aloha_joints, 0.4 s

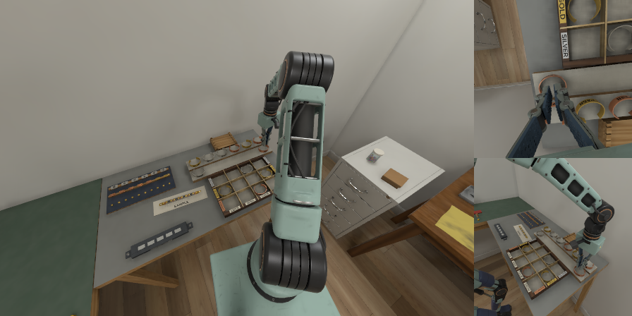R joints 24 47 5 79 -5 55 -37, 578 -207 82, -2 0 -100, -34 94 1, 8. Torso joints 399. Camera -4 114 683, 64 -17 -75, -26 -96 0
[0.413, 0.829, 0.087, 1.379, -0.085, 0.955, -0.646, 0.06, 0.399]

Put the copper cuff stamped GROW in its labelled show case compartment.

[0.411, 0.839, 0.086, 1.373, -0.086, 0.942, -0.644, 0.06, 0.399]
